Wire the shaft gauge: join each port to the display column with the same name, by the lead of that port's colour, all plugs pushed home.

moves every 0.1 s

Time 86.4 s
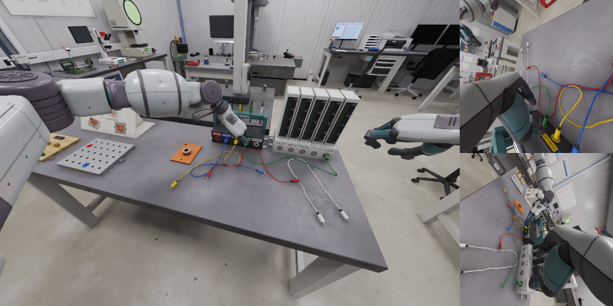C541 R608569331512585551415483550009t524537633i526579635m508554593e663570198 L513604394522582552426479564009t525463633i526421635m509446593e388535329

L548496462515517505500e522485510
L548499463510518503500e527492512
L548498465504519502500e533498514
L547501466497521503500e540506516
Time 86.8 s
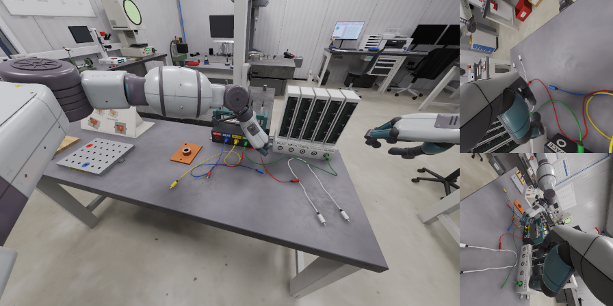C541 R608569331512585551415483550009t524537633i526579635m508554593e663570198 L534603378533577554447467579009t524463633i526421635m509446593e400531335

L549502468490522503500e547513517
L549505470484522505500e560517518
L549508471481522508500e573520517
L548515473480522509500e582522513
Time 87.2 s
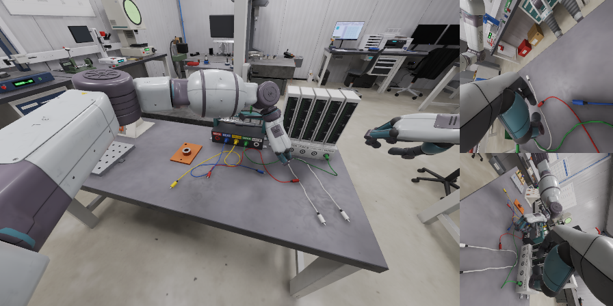C541 R608569330513585551415483550009t524537633i526579635m508554593e663570198 L556606363539590522480485597009t524463633i526421635m509446593e426537342

L545525474481521510500e586526507
L538535478486517509500e575528500
L530541483491513507500e560527495
L517535490496508504500e537520495
